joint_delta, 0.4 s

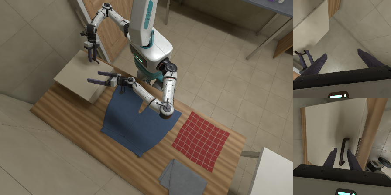R joints 95 91 -80 131 89 -74 111, 418 -330 138, 47 17 -87, -81 -30 -50, 42. L joints 102 46 -97 132 2 -35 57, 489 -43 317, 65 -76 0, 59 50 64, 128. Torso joints 269. Base. Camera 478 530 1119, -20 -27 -94, -78 63 -1

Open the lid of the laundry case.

R500503500499503504497492 L501500500499501501500500 B500500500
